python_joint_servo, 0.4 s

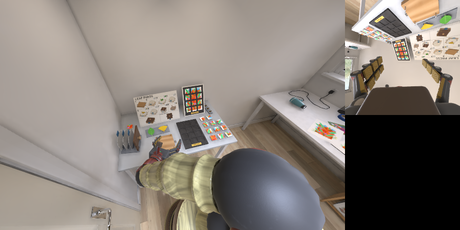R joints -59 -18 49 118 -82 66 -38, 430 182 304, 83 -38 -41, 39 92 -7, 117. Torso joints 262. Base. Camera 53 190 933, 68 -4 -73, -6 -100 0
arm.servo_j([-1.035, -0.306, 0.859, 2.053, -1.427, 1.157, -0.664])
arm.gripper.move(0.117)
torso.move(0.262)
base.move(0.000, 0.000, 0.000)

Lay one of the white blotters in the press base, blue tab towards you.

arm.servo_j([-0.973, -0.094, 0.737, 1.829, -1.288, 0.910, -0.956])
arm.gripper.move(0.059)
